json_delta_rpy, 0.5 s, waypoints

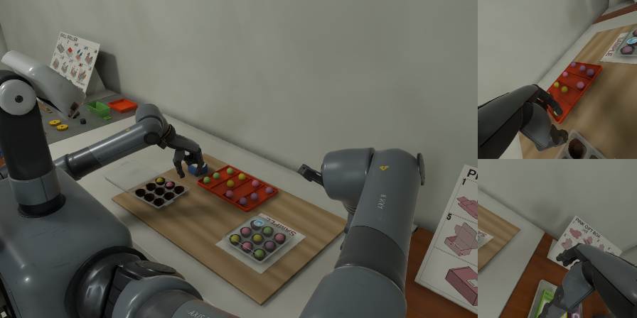R 481 -326 242, -1 0 -100, 99 -13 -1, 96, tips 17 -13 122, 29 106 123, 6 107 125, -18 107 121. L 558 321 84, -2 0 -100, -96 27 2, 16, tips 17 -24 124, 26 -69 125, 6 -44 75, -13 -40 66. Camera -87 -590 750, 60 63 -49, 72 -69 -1

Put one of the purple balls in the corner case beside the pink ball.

{"right": {"position": {"x": 0.0, "y": 0.1, "z": 0.0}}, "left": {"position": {"x": 77.3, "y": -123.4, "z": -1.4}, "rotation": {"roll": 0.4, "pitch": -0.6, "yaw": 34.9}, "thumb": {"thumb_x": 0.2, "thumb_y": 0.0, "thumb_z": 0.0}, "index": {"index_x": -0.5, "index_y": -0.1, "index_z": 0.0}, "middle": {"middle_x": 0.0, "middle_y": 0.0, "middle_z": 0.1}, "ring": {"ring_x": -0.1, "ring_y": 0.0, "ring_z": 0.1}}}
